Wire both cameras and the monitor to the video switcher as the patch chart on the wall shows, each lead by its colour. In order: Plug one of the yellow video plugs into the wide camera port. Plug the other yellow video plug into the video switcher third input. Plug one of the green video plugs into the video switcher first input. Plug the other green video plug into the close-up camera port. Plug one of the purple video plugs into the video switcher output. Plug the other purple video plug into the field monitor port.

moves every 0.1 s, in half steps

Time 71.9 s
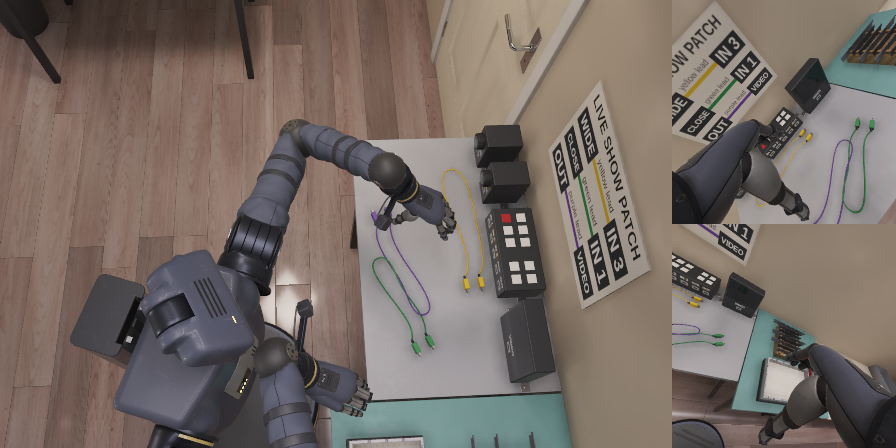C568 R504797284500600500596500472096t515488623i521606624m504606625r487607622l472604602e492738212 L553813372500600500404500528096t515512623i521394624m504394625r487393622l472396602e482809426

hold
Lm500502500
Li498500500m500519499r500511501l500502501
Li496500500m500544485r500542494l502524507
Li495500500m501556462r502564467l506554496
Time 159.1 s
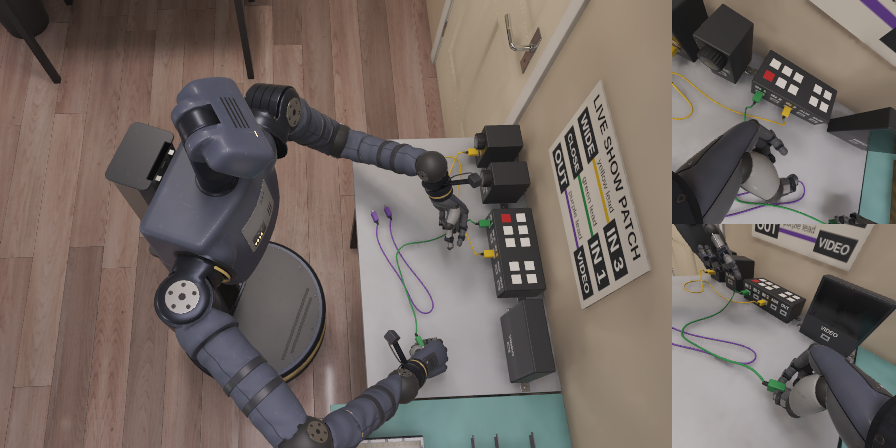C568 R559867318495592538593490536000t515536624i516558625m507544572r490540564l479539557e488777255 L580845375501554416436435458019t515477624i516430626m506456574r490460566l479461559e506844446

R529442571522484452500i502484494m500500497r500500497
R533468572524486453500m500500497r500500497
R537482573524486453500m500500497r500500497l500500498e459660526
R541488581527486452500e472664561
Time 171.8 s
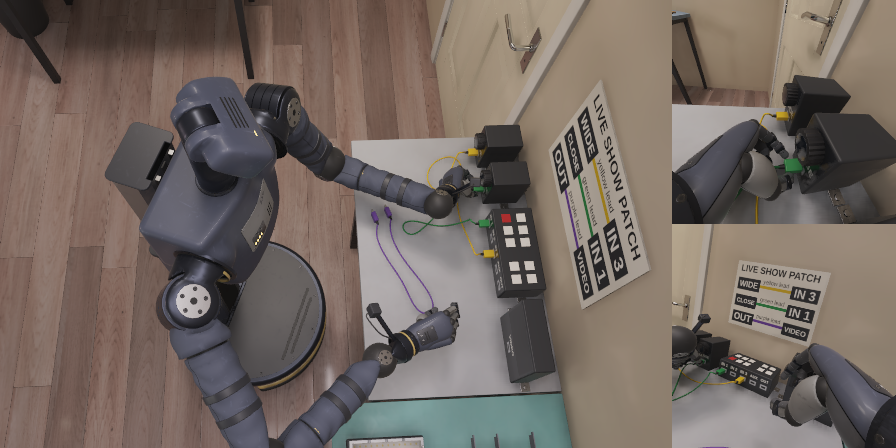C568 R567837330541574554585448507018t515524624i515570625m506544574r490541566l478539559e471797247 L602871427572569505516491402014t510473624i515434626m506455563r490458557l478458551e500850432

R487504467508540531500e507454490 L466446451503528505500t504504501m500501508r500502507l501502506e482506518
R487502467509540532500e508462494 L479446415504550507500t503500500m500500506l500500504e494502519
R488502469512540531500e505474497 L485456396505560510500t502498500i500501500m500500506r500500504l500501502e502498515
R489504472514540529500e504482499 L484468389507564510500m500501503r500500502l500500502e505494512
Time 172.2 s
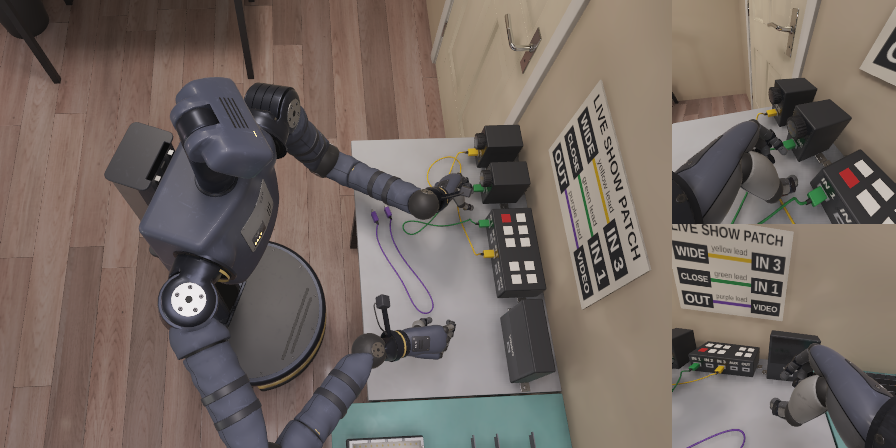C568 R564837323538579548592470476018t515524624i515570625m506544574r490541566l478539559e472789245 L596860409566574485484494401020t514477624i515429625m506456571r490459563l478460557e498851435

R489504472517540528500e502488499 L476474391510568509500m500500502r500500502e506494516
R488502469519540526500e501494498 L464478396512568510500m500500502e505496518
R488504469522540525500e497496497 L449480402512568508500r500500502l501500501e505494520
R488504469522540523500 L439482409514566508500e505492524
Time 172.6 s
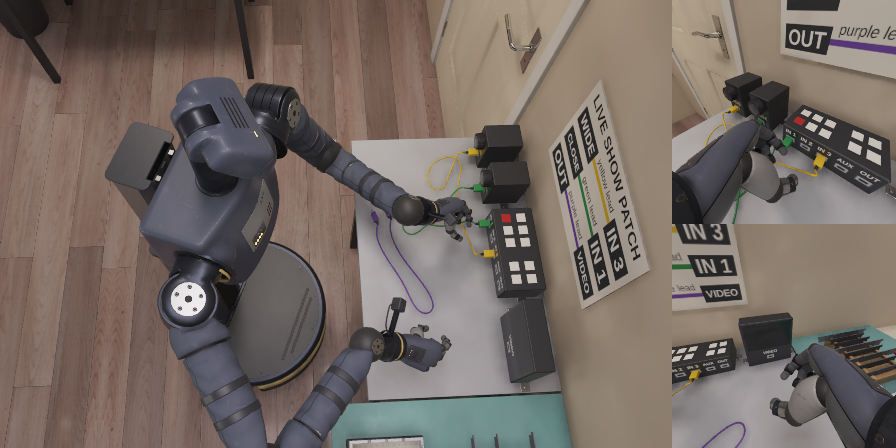C568 R561838316537579549584495445018t515524624i515570625m506544574r490541566l478539559e472788245 L587855385547580462438500422018t515476624i515430625m506457574r490459565l478460558e499849439

R488504469525540522500 L428488417514566508500e505492526
R487504467528540519500 L418490424515566506500l500501501e505492526
R485506464528538517500 L408492431515568506500e504492530
R484506462529538515500 L399492439515568506500e504490528
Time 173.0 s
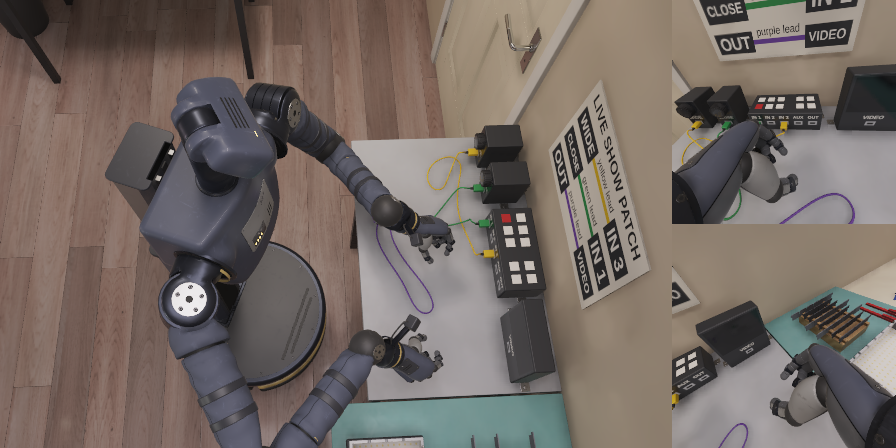C568 R558839309541574553562520424018t515524624i515570625m506544574r490541566l478539559e469788243 L568853368521587456407503463018t515476624i515430625m506457574r490459566l479461559e500848444

R481506457530540511500 L392494450513566506500e504488530
R480506453529540508500 L390500457513564506500e502490528
R479508452527534508500 L401512467511554505500e500492523
R477508452522526504500 L420520475507542504500
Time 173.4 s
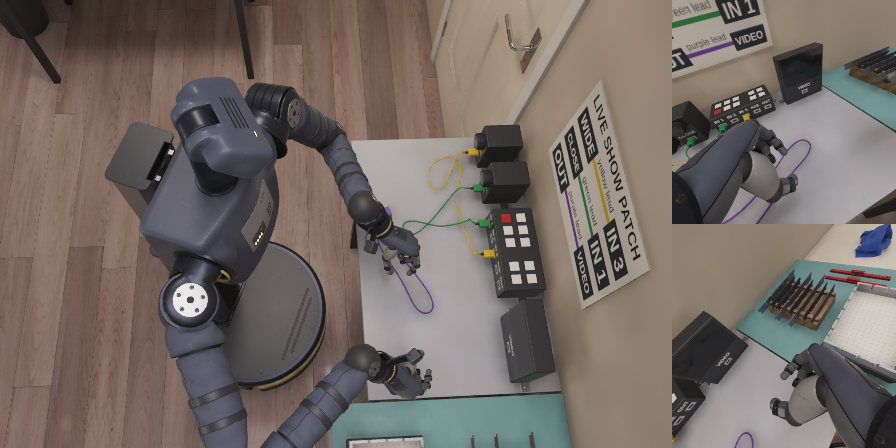C568 R554841298552565555536542417018t515524624i515570625m506544574r490541566l478539559e461789240 L543853358498592461400501509018t515476624i515430625m506457574r490459566l478461560e501846450

R483506460512514501500 L451524482503526503500
R489504474504506501500 L481524488502510501500
R496500486 L495518494
R499500496500500500500
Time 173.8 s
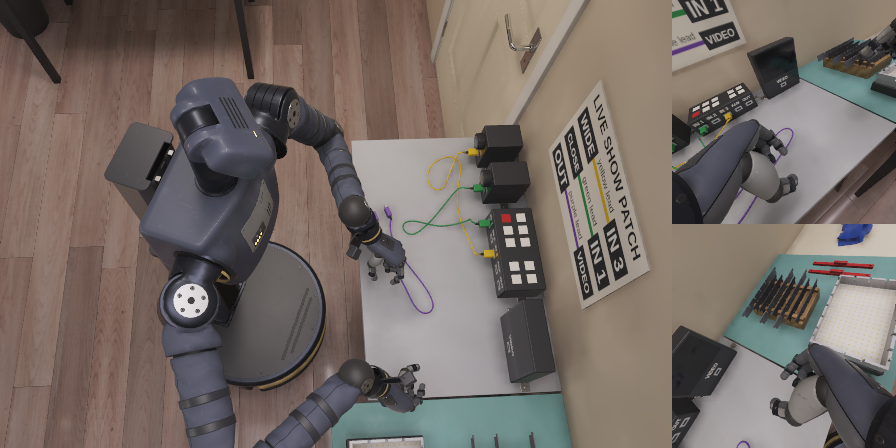C568 R551841292555563555530547417018t515524624i515570625m506544574r490541566l478539559e455789238 L536858355492593463402500521018t515476624i515430625m506457574r490459566l478461560e499846451

hold
hold
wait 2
B500500503
B500500513
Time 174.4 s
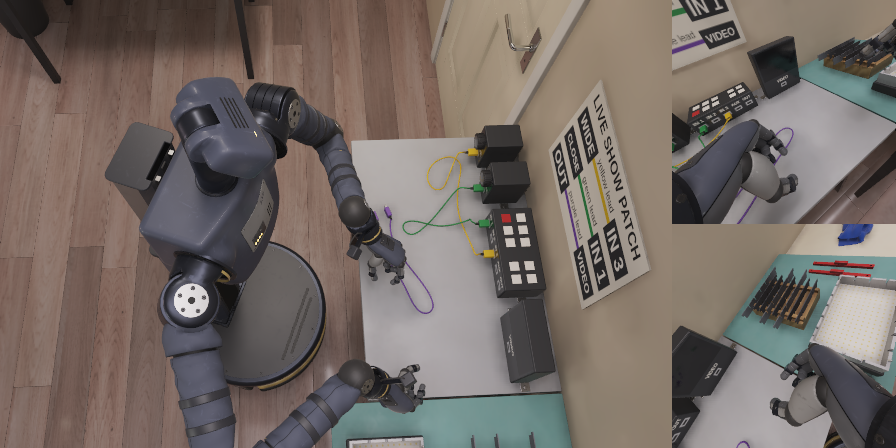C568 R551841292555563555530547417018t515524624i515570625m506544574r490541566l478539559e455789238 L536858355492593463402500520018t515476624i515430625m506457574r490459566l478461560e499846451

B500500527
R503500505 B500500541
B500500552
L501500504 B500500561
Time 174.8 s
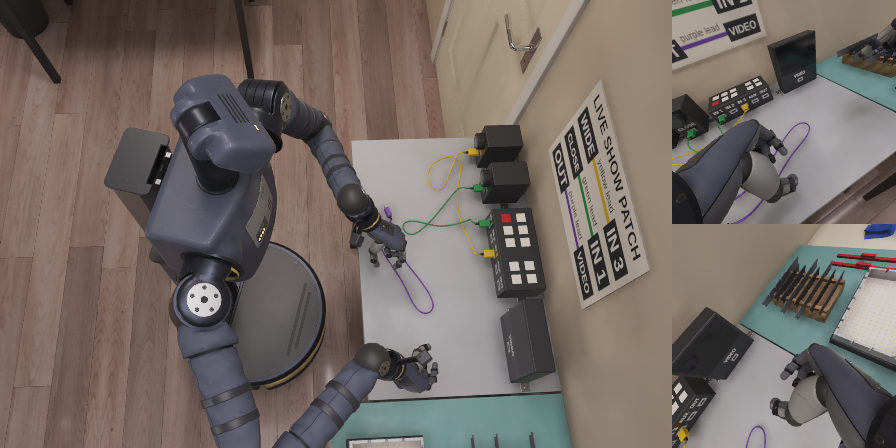C568 R560841307548562561540547421018t515524624i515570625m506544574r490541566l478539559e471789242 L538858367497593463400500509018t515476624i515430625m506457574r490459566l478461560e490846458

B500500567
R499498502 B500500571
B500500572
B500500570
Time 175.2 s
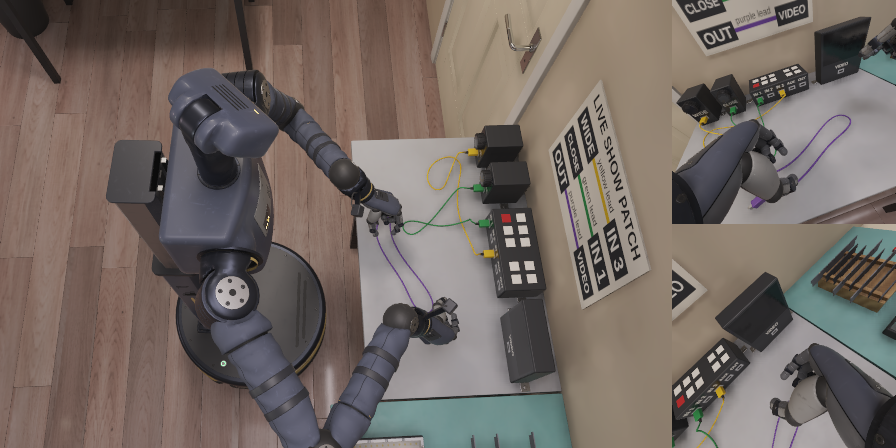C568 R572841335534563570556547431018t515524624i515570625m506544574r490541566l478539559e499789253 L537858390505593463401500487018t515476624i515430625m506457574r490459566l478461560e470846468

R500500500 B500500565
B500500558
R499500498 B500500548
B500500537
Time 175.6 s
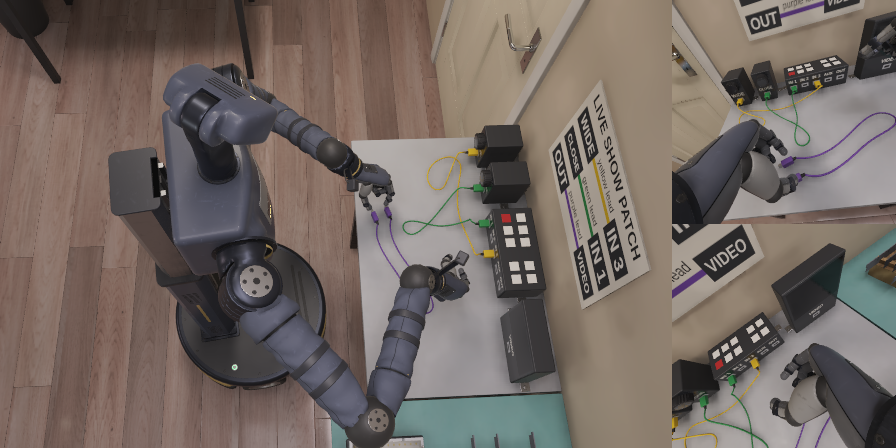C568 R577841361521563575567547442018t515524624i515570625m506544574r490541566l478539559e520789266 L533858408511593464405500470018t515476624i515430625m506457574r490459566l478461560e453846473

L501500498 B500500524
B500500510
R499500496 L501498496
hold
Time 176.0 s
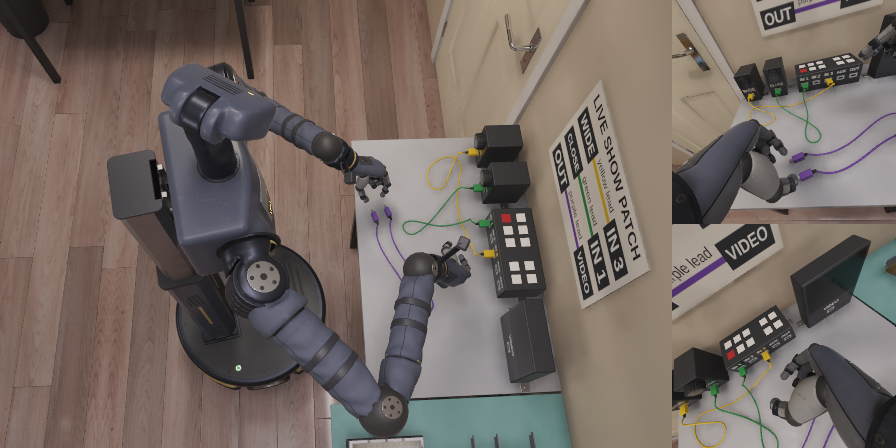C568 R578841367518563576570547445018t515524624i515570625m506544574r490541566l478539559e525789270 L532858413513593465406500465018t515476624i515430625m506457574r490459566l478461560e449846474

hold
hold
hold
L501530498t500496500i500504500
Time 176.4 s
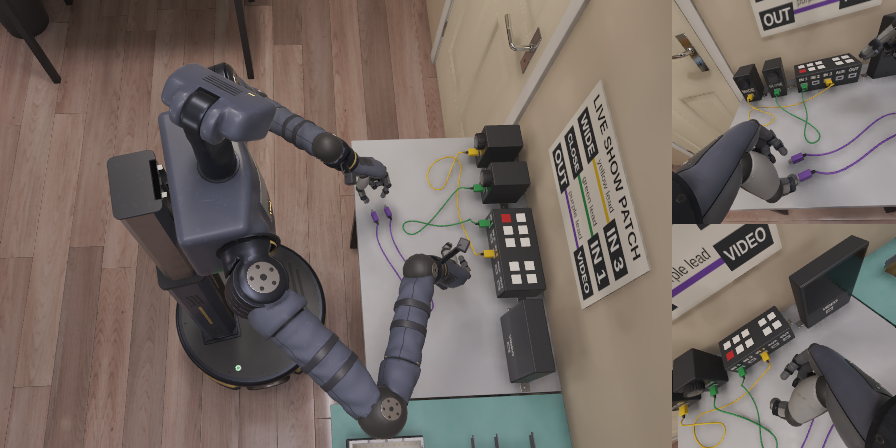C568 R578841367518563576570547445018t515524624i515570625m506544574r490541566l478539559e525789270 L532858412513593465406500465018t515476624i515430625m506457574r490459566l478461560e449846473

L500560494500498500500
L501574490t500501500i499500500
L504576485502498501500t501492498i501508498m500500499r500500499l501499499
L504560485t500499500i500501500m499500500l501500500
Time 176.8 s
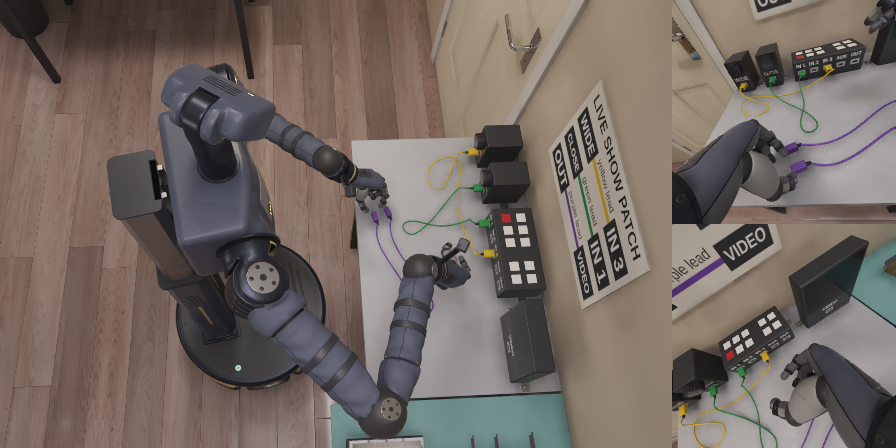C568 R578841367518563576569547445018t515524624i515570625m506544574r490540566l478539559e525789270 L532873410513593465407500464014t515474624i515433625m506457574r490459566l479461559e444848470

L503534488t501490498i501510498m500500499l500500499
L502516494t502481494i503519493m500500497r500500497l500500498
Lt499502501i499498501m500500501r500500501l500500501
L500500500t499507502r500500501
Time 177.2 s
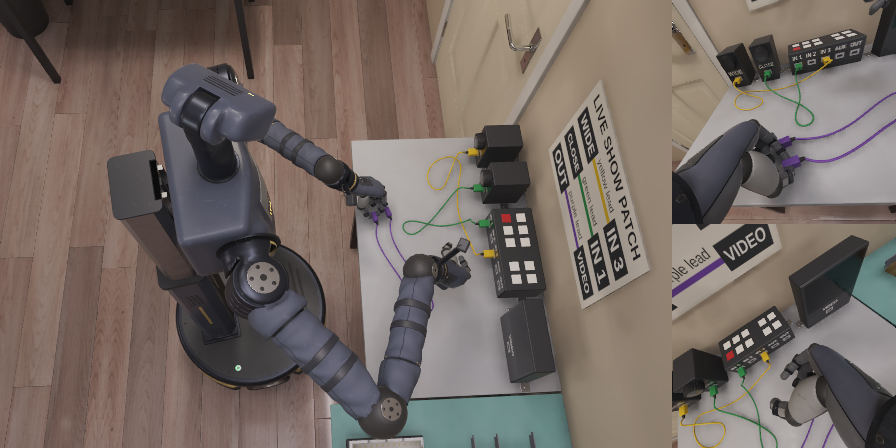C568 R578841367518563576570547445018t515524624i515570625m506544574r490541566l478539559e525789270 L533878408513593466407500464001t516465622i517442623m506457572r490460564l479461558e443849469

Lt499509503i498490503m500500502l500500502
Li499495501
Lt500501500i500499500
Lt500493500i500507500
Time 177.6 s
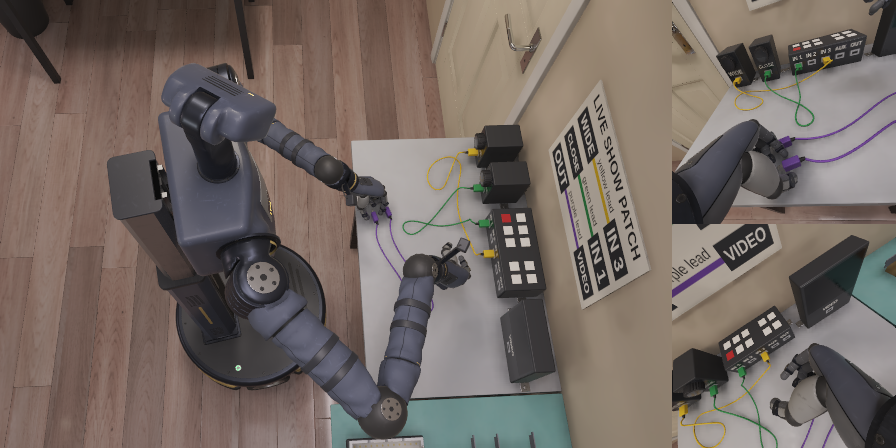C568 R578841367518563576570547445018t515524624i515570625m506544574r490541566l478539559e525789270 L533878408513593466407500464013t515473625i515434626m506457574r490460566l478461560e443849468

L501500498498502499500t500492500e504496509
L501500498498504499500t500494500i501507500
L500500500500504500500t500494499i501508499
Lt500494499i501507499
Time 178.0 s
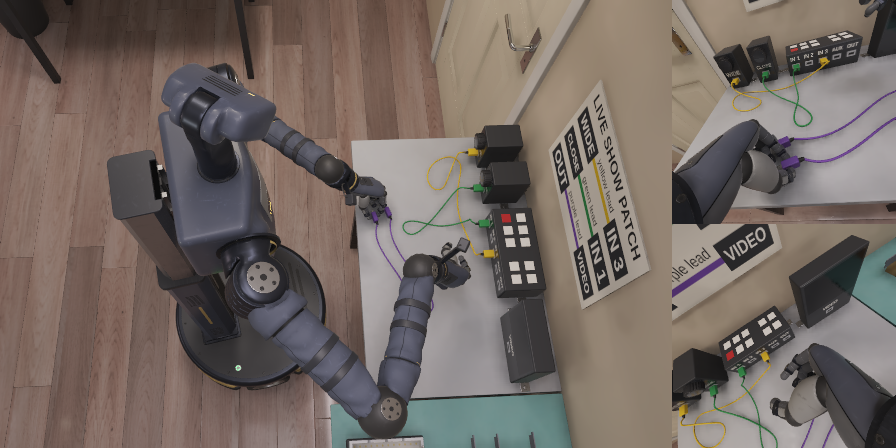C568 R578841367518563576570547445018t515524624i515570625m506544574r490541566l478539559e525789270 L533878408512593465406500466002t515466625i516442626m506457574r490460566l478461560e444848470

Lt500498499i500503499
Lt501492497i501508497m500500499r500500499l501500499
L500502500t502486495i503514494m500500497r500500497l501500497
L500496500t502482493i503517493
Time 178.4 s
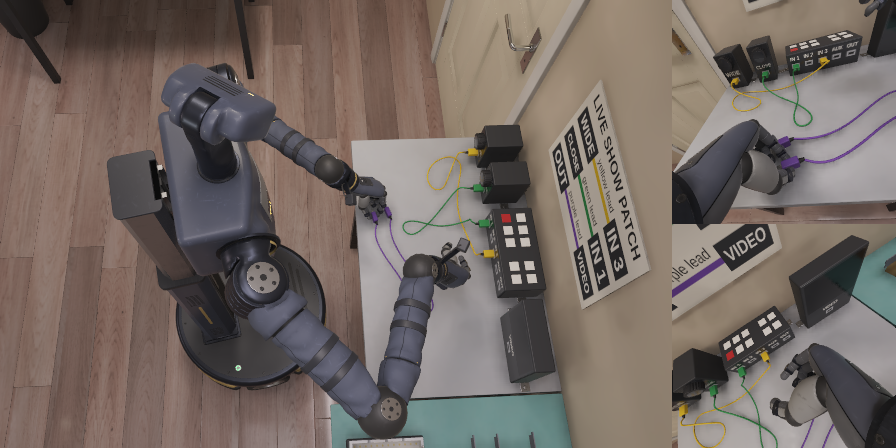C568 R578841367518563576570547445018t515524624i515570625m506544574r490541566l478539559e525789270 L533878408512593465406500466000t515465624i516443625m506456572r490460564l479461558e444848470

L501470498501502498500t502482494m500500497r500500497l501500497
L507442498502506494500m500500497r500500497l501500497
L522426488506520479500t502483494m500500497
L538426476509536463500m500500497r500500497l500500498
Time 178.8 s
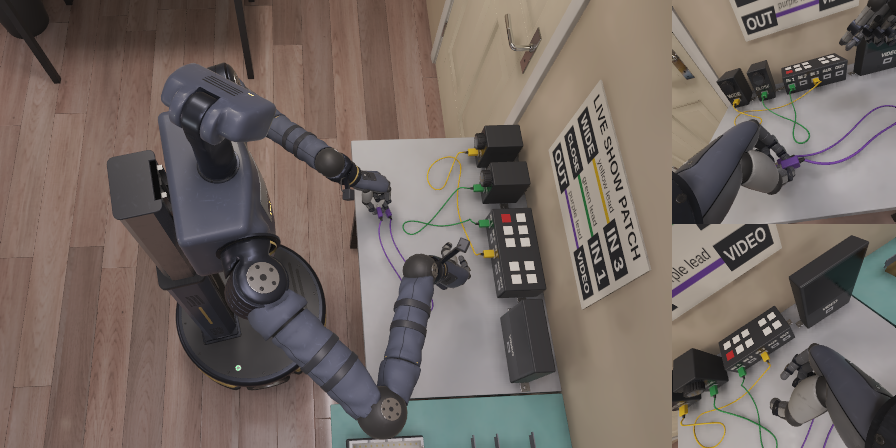C568 R578841367518563576570547445018t515524624i515570625m506544574r490541566l478539559e525789270 L537865406519592466403512477000t515465624i516443625m506456569r490460561l479461555e447847471

L549444468507544454500m500500497r500500497l500500498
R500500500 L555464468504546449500e522474540
L557476469499546448500m500500497r500499497l500499498
L559484469494548450500
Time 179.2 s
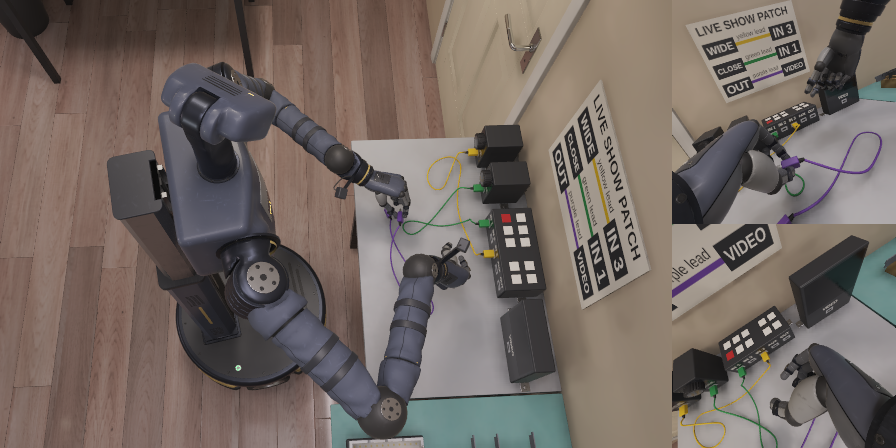C568 R578841367518563576570547445018t515524624i515570625m506544574r490541566l478539559e525789270 L550857398539581457413548511000t515465624i516443625m506456566r490459558l479460553e453842479

L564490467489548451500m500500497
L570492466485546450500
L578492462480546453500m500499498r499499499l500499499
L583490460477546456500
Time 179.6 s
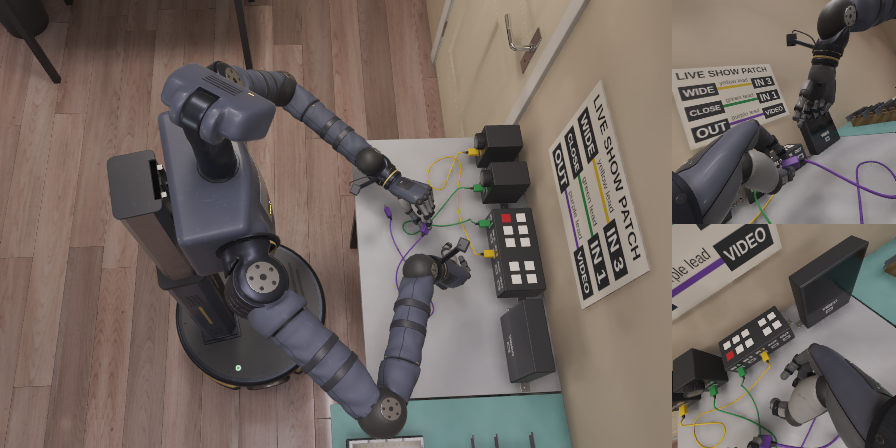C568 R578841367518563576569547445018t515524624i515570625m506544574r490541566l478539559e525789270 L566854389546559434444577529000t515465624i516443625m506455563r490459557l479459552e468836481

L582486461479538465500
L575484464484528475500r500498499l500499499
L553484470490516485500
L530486482495506494500
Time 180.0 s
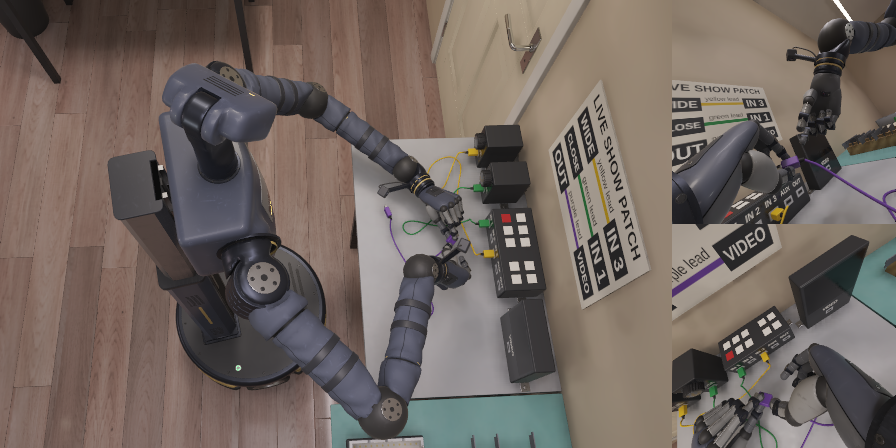C568 R578842366518563576569547445018t515524624i515570625m506544574r490541566l478539559e525789270 L580850381541544420463588529000t515465624i516443625m506455563r490457556l478458550e488831468

L512492493
hold
R500500500 L500500500
hold
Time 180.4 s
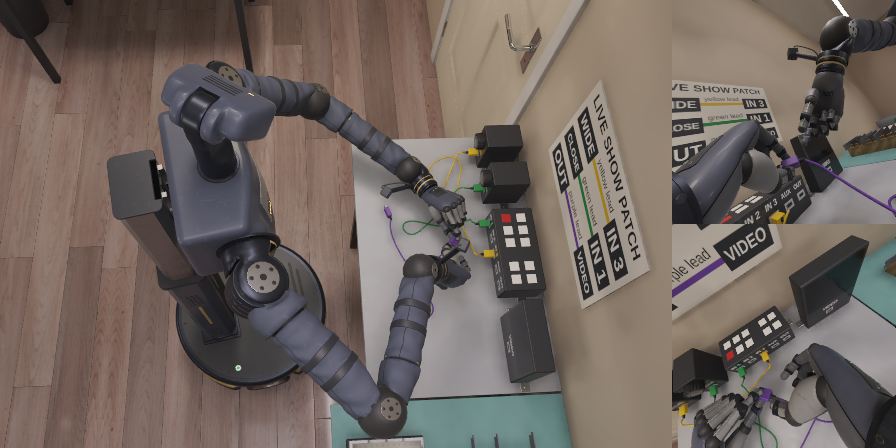C568 R578841367518563576570547445018t515524624i515570625m506544574r490540566l478539559e525789270 L581849381541544420463588529000t515465624i516443625m506455563r490457556l478458550e490830467

hold
hold
R499514512504500499500
R499528525506502500500
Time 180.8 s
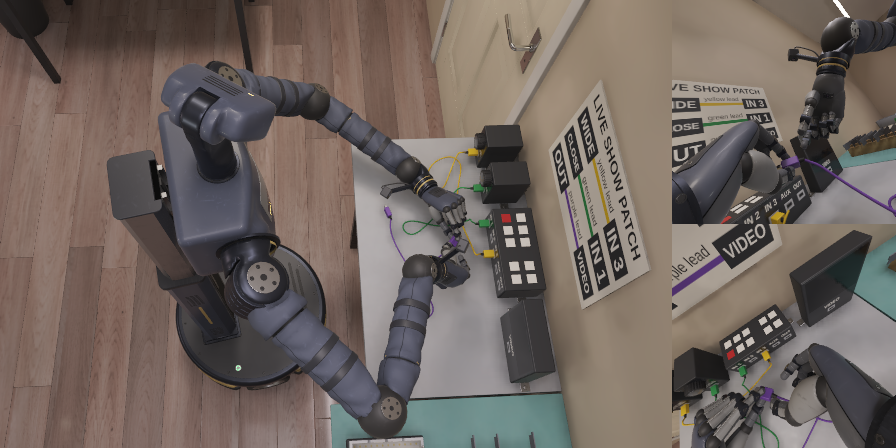C568 R578844368518561577569548446018t515524624i515570625m506544574r490541566l478539559e525790270 L581849381541544420463588529000t515465624i516443625m506455563r490457556l478458550e490830467

R503534534504502499500
R506532535504502499500
R504522528
R503512518
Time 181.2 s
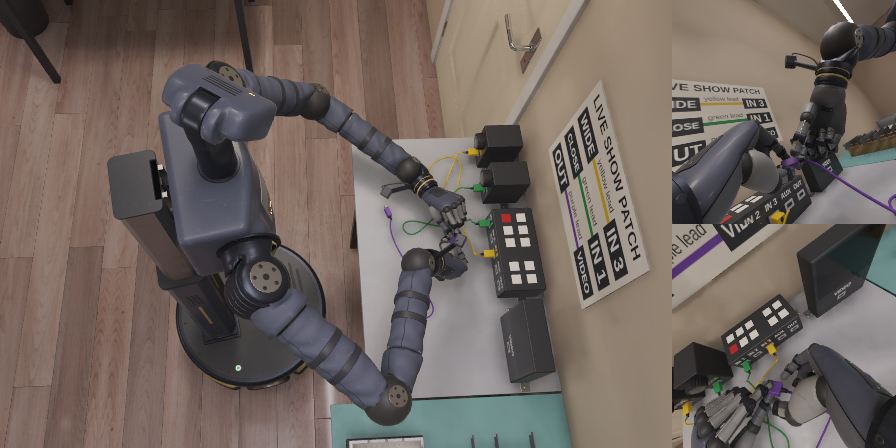C568 R579849375519559579569549447018t515524624i515570625m506544574r490541566l478539559e528796276 L581850381541544420463588529000t515465624i516443625m506455563r490457556l478458550e490830467

R502506509
hold
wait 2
Rt500505500i500495500
hold
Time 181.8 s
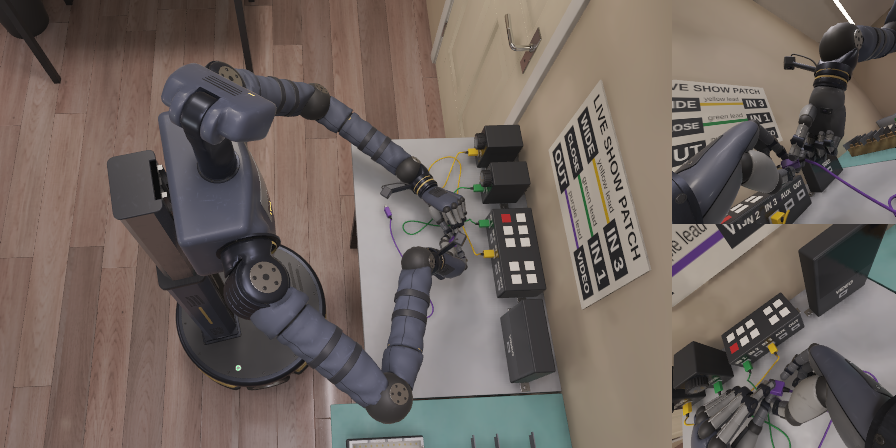C568 R579850376519559578569549447015t515526624i515568626m506544574r490541566l478539559e528796277 L581850381541544420463588529000t515465624i516443625m506455563r490457556l478458550e490830467

Rt500505500i500495500
R501498498t500504500i500495500
Rt500504500i500495500
R500500500t500504500i500495500
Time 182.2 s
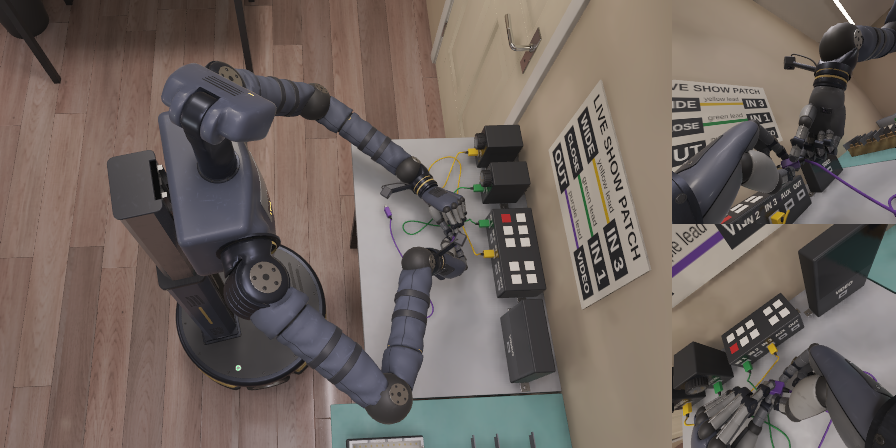C568 R579850375519559578569549447009t515530625i515563626m506544574r490541566l478539559e528796277 L581850381541544420463588529000t515465624i516443625m506455563r490457556l478458550e490830467

Rt500501500i500498500
Rt501509498i502490497m500500498r500500499l501500499
Rt502517494i503482493m500500497r500500497l501500497
Rt502523492i504478491
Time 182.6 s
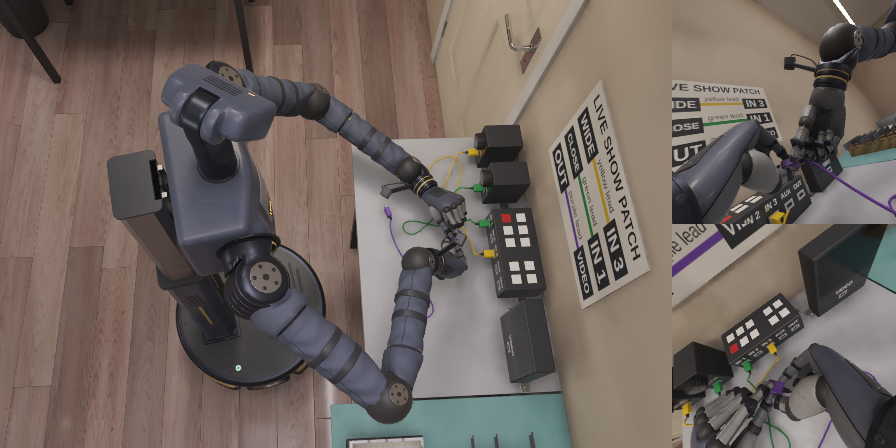C568 R579850376519559578569549446007t515531624i515561625m507544572r490540564l479539558e528796277 L581849381541544420463588529000t515465624i516443625m506455563r490457556l478458550e490830467

Rt503526490i505475489m500500497r500500497 Lt502487496i502512496
Rt504532486i506470485m500500497r500500497l501500497 Lt501496499i501504499
Rt504532485i506469484m500500497 Lt500501500i500499500
Rt504534484i507467483m500500497r500500497 Lt500502500i500498500
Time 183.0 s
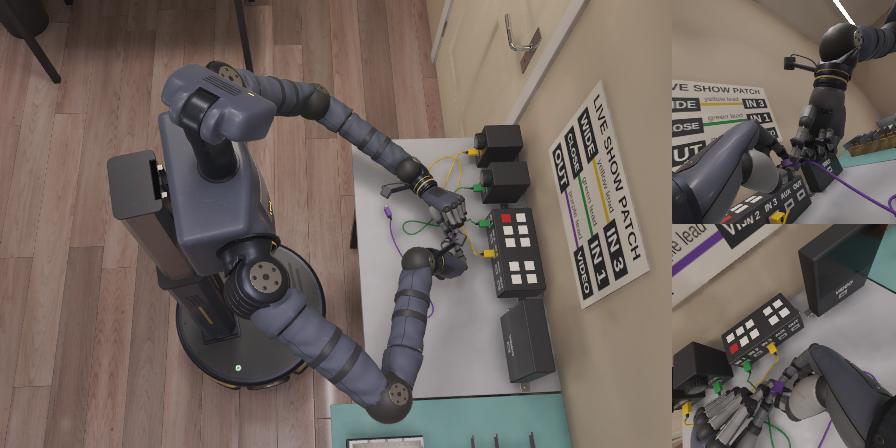C568 R579850376519559578569549446005t515532624i516561625m507544569r490540561l479539554e528796277 L581849381541544420463588529003t515466624i516442626m506455563r490457556l478458550e490830467

Rt504533485m500500497r500500497l500500498 Lt500503500i499497500
Lt500504500i499496500
Rm500500497r500501497l500501498 Lt500507500i499493500m500502503r500502504l500502504
Lt500505500m500502505r500501503l500501503
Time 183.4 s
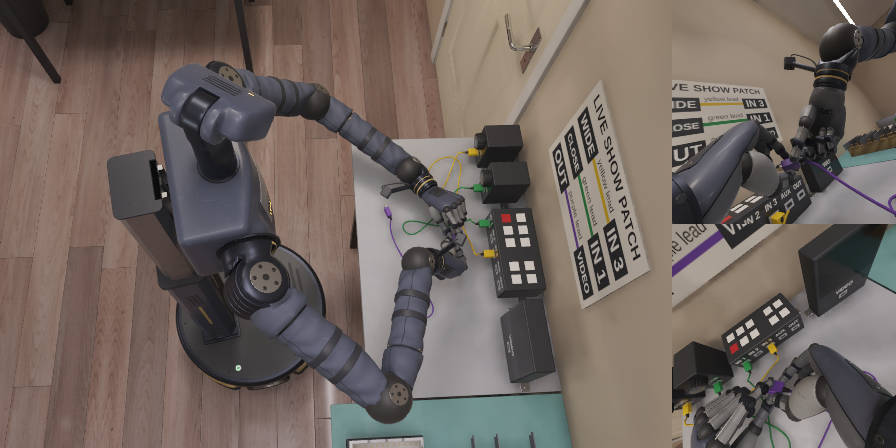C568 R579850376519559578569549447006t515532624i516560625m507544566r491541558l479540552e528796277 L581850381541544420463588529010t515471624i515436626m507456564r490458558l478459552e490830467

Lm500501507r500502507l501502506
Rm500501498r499501499l500501499 Lm500500504r500501504l501501502
Lr500500504l501502503
Lm500500502r500500502l501501503
Rm500500499r500501499l500501500 L499498504r500500502
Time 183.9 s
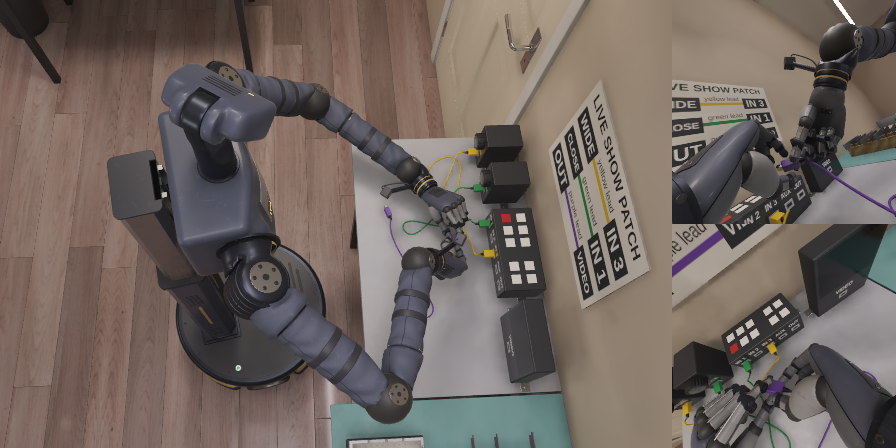C568 R579850376519559578569549447006t515532624i516560625m507545564r490542557l479541551e528796277 L581850381541544420463588529013t515473624i515433626m507457570r490459563l479461557e490830467

L491490518m500500502r500500502
R502502499501502498500 L481478538m500500502r500500502
R511516484497508495500 L471466556m500500502r500501501l500499501
R520530468490520491500 L464456567m500500502r500501501
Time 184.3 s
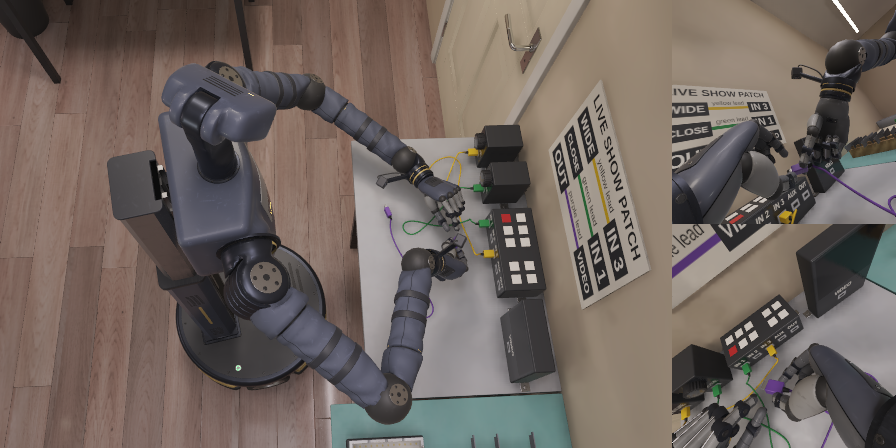C568 R581852374522559577568547444006t515532624i516560625m507545563r490542556l478542551e528797277 L577845388541544420463588529013t515473624i515433626m507457572r490459565l479461559e486828475

R522540459481536486500e492552519 L468454561
R521542458476550483500e489584538 L473458548m499499502
R518540459472558483500e489596559 L482470532
R518534466469558485500e488594578 L490482520
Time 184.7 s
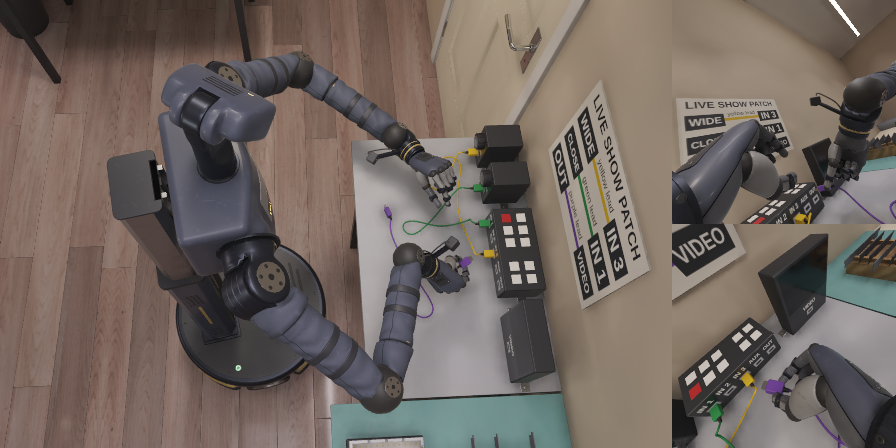C568 R586860364552567554549528417006t515532624i516560625m507545563r490542556l478542551e526812284 L571836400541544420463588529013t515473624i515433626m506457574r490460566l479461559e479823487

R525536472468558489500e489588595 L495492511
R533538474467558492500e488578605
R545540482472548496500e491562604 L500500500
R553538488480534498500e492540591
